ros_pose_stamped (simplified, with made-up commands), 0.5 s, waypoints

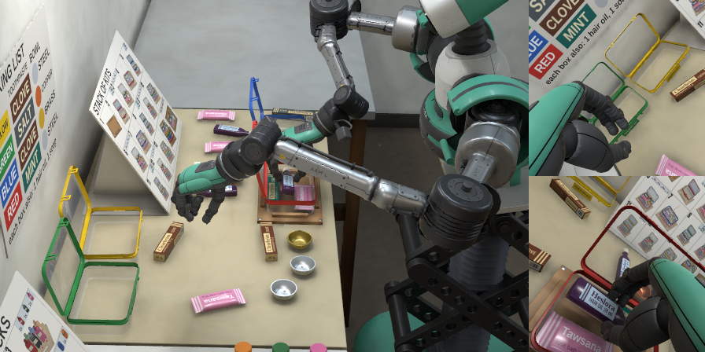R 429 -4 70, 14 1 -99, 99 0 14, 24, tips 15 27 124, 24 67 125, 6 66 125, -10 42 56, -22 42 51. L 599 343 205, 9 -4 -100, -94 32 -9, 13, tips 15 -33 124, 24 -60 125, 6 -61 125, -10 -40 66, -21 -39 60. Base. Camera 488 1582 1075, 0 -84 -54, -100 0 1
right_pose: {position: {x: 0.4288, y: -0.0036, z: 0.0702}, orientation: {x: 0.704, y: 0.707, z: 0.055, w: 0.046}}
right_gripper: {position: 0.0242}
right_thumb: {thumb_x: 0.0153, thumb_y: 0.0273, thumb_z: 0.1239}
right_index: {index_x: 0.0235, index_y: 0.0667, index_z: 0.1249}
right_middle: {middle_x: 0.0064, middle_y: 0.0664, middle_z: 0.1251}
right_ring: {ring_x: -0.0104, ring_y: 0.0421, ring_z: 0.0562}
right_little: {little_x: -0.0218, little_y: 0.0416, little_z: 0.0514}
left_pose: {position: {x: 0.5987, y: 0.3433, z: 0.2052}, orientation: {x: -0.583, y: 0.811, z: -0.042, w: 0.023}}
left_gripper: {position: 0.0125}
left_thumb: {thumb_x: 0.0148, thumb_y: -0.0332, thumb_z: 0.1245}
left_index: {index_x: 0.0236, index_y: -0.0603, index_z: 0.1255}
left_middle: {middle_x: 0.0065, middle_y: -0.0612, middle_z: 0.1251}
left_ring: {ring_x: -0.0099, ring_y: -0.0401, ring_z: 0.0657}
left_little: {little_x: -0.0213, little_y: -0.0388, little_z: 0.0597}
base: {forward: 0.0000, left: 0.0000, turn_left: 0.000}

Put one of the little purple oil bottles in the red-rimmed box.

right_pose: {position: {x: 0.4291, y: -0.0043, z: 0.0467}, orientation: {x: 0.702, y: 0.709, z: 0.056, w: 0.046}}
right_gripper: {position: 0.0093}
right_thumb: {thumb_x: 0.0163, thumb_y: 0.0423, thumb_z: 0.1199}
right_index: {index_x: 0.0225, index_y: 0.0597, index_z: 0.1229}
right_middle: {middle_x: 0.0054, middle_y: 0.0584, middle_z: 0.1221}
right_ring: {ring_x: -0.0106, ring_y: 0.0424, ring_z: 0.0559}
right_little: {little_x: -0.0213, little_y: 0.0411, little_z: 0.0518}
left_pose: {position: {x: 0.5987, y: 0.3435, z: 0.2052}, orientation: {x: -0.583, y: 0.811, z: -0.042, w: 0.023}}
left_gripper: {position: 0.0126}
left_thumb: {thumb_x: 0.0148, thumb_y: -0.0333, thumb_z: 0.1245}
left_middle: {middle_x: 0.0065, middle_y: -0.0605, middle_z: 0.1253}
left_ring: {ring_x: -0.0100, ring_y: -0.0400, ring_z: 0.0657}
left_little: {little_x: -0.0206, little_y: -0.0388, little_z: 0.0595}
base: {forward: 0.0002, left: 0.0000, turn_left: 0.000}
